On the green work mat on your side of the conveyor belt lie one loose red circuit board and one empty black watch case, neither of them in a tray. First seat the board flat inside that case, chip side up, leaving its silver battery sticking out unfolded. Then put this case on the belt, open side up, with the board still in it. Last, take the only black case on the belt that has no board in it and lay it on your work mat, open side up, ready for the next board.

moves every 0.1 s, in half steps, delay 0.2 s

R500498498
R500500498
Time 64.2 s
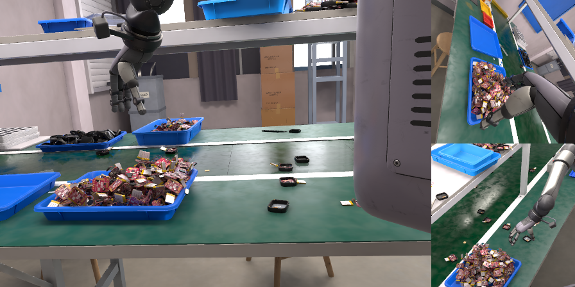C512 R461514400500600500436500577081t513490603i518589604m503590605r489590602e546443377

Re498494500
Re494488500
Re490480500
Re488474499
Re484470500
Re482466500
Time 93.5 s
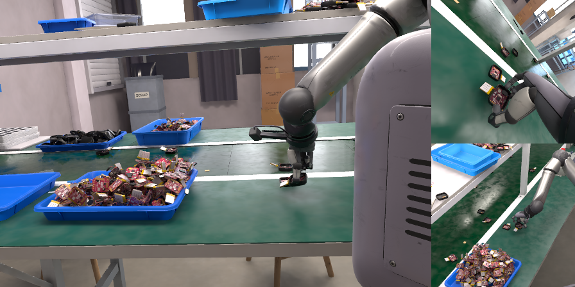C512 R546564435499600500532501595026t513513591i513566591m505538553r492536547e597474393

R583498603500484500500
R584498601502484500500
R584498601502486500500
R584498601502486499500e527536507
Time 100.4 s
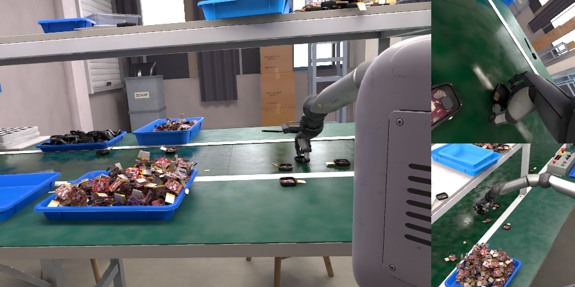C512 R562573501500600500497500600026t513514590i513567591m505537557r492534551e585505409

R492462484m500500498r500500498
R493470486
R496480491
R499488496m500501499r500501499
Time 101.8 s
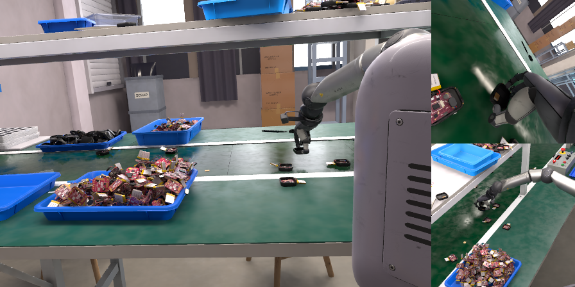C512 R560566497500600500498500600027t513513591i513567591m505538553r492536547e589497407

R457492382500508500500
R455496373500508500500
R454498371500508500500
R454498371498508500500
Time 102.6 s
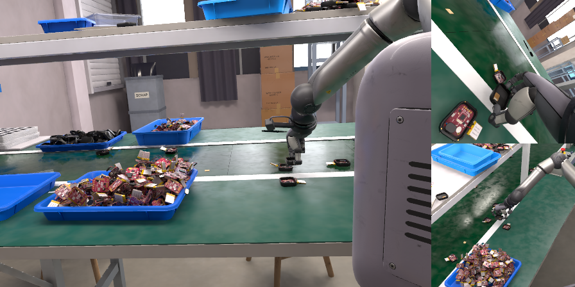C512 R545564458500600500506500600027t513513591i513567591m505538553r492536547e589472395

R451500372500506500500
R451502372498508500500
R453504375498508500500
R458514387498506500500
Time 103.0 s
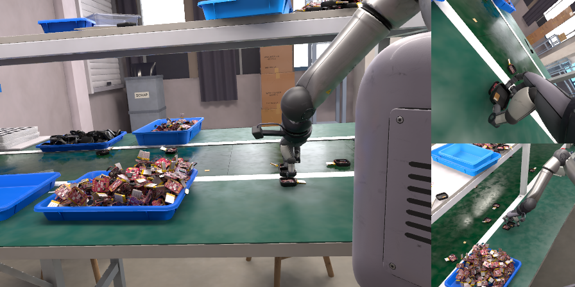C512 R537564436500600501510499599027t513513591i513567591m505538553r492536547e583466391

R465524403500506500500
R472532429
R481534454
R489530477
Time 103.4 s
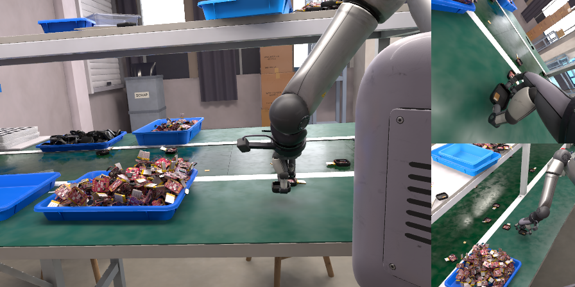C512 R530566417500600501514499599027t513513591i513567591m505538553r492536547e573465390

R496524491498500501500
R499514498
R500508500t501504499i501494499
R500500498t500501500i500498500e505506503
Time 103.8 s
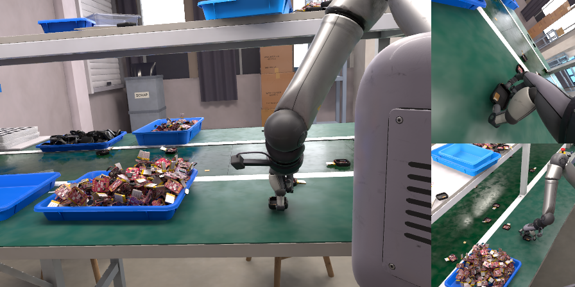C512 R528572413500600500515500599027t513513591i513567591m505538553r492536547e569468392

Rt500499500i500501500
R499496498t498498500i500502500
Rt499497501i499503501
Rt500495502i500504503
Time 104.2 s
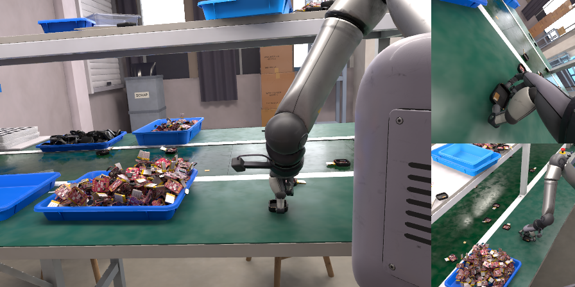C512 R528572413500600500515501599028t513512591i513568591m505538553r492536547e570468393

Rt501495504i500504504m500499504r500499504
Rt500496502i500502502m500500505r500498505
Rm500500505r500498506
Rm500500505r500499505
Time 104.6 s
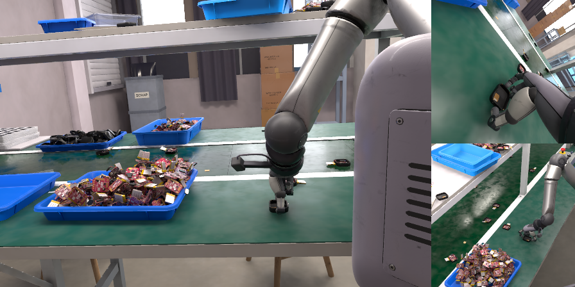C512 R528572413500600500515501599035t513507594i513573595m505537555r492535549e570468393

Rm500499504
Rm500499504
R498500500
Rt501500500r500500501
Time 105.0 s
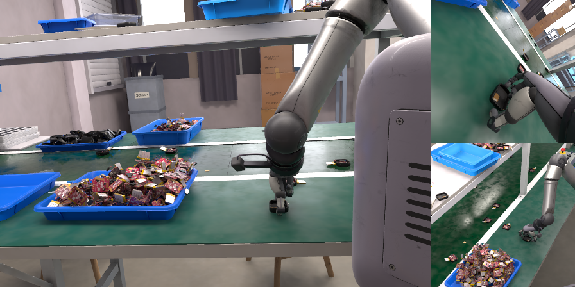C512 R528572413500600500515500599036t512506594i513572595m505537561r492533555e570468393

hold
hold
R499494498
R499486498
R498464500
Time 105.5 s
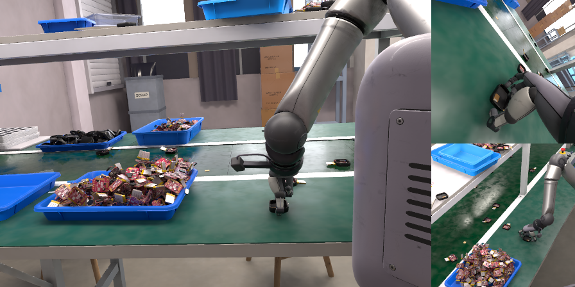C512 R528572413500600500515500599036t513506594i512572595m505537562r492533556e570468393

R498442500t500498503i500504505
R499418498t500495506i500506507
R499404498t500496506
R499398498
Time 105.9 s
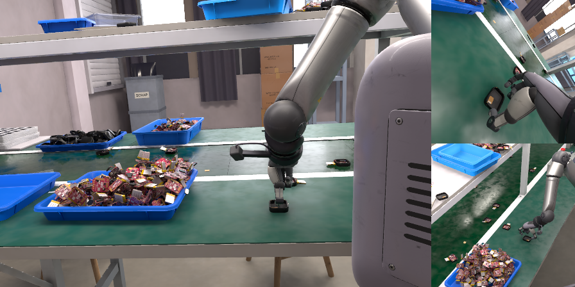C512 R528564413500600500515500599040t513504596i512576599m505537562r492533556e575463388

R500404498t500499502
R500428498t500499501
R498454500
R498478500
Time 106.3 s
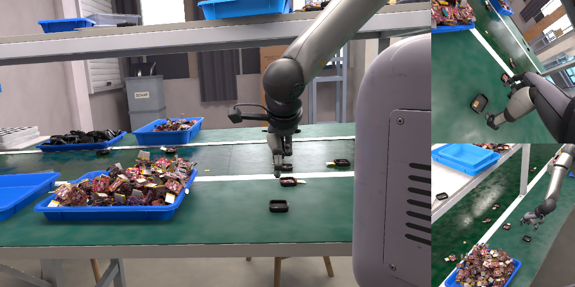C512 R528547413499600500515500599044t513501601i512578602m505537562r492533556e584458380

hold
hold
hold
hold
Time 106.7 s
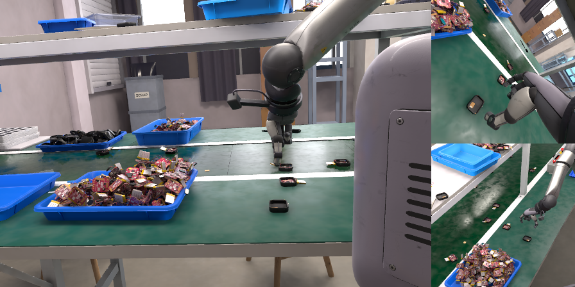C512 R528545413500600500515501599044t513501601i512578602m505537562r492533556e586457379

hold
hold
hold
hold
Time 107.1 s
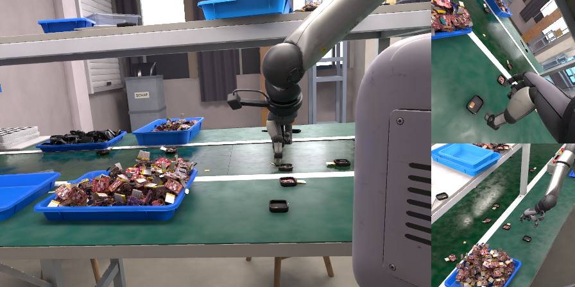C512 R528545413500600500515501599044t513501601i512578602m505537562r492533556e586457379

hold
hold
hold
hold
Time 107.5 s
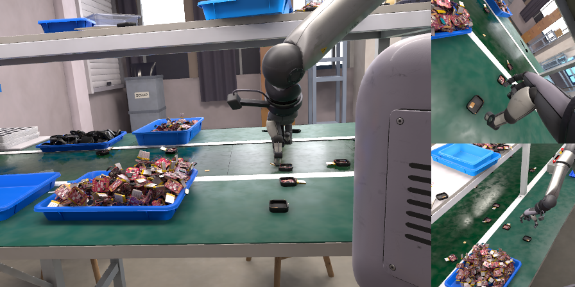C512 R528545413500600500515500599044t513501601i512578602m505537562r492533556e586457379

done
